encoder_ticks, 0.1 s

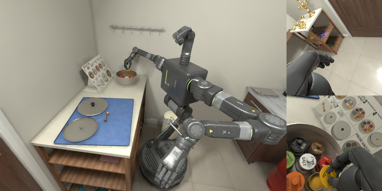R joints 118 122 -96 68 100 -78 -55, 137 -753 137, 0 0 -100, 100 0 0, 3, tips 14 38 124, 24 56 126, 5 57 125, -10 43 56, -22 42 51. L joints 81 97 -81 124 62 -65 53, 377 451 168, 0 0 -100, -94 -34 0, 96, tips 15 12 123, 21 -106 124, 4 -106 125, -13 -107 122, -28 -104 102. Torso joints 330. Base. Camera 620 681 747, -37 -75 -55, -91 41 5
3392,3435,950,2822,3190,1159,1418,3,14,38,124,24,56,126,5,57,125,-10,43,56,-22,42,51,2975,3150,1129,3455,2754,1310,2656,96,15,12,123,21,-106,124,4,-106,125,-13,-107,122,-28,-104,102,330,0,0,2048

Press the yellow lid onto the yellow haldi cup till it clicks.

3408,3438,915,2811,3195,1180,1400,0,16,55,118,22,46,122,5,51,122,-10,43,56,-22,42,51,2975,3150,1129,3455,2754,1310,2657,96,15,12,123,21,-106,124,4,-106,125,-13,-107,122,-28,-104,102,330,0,0,2048
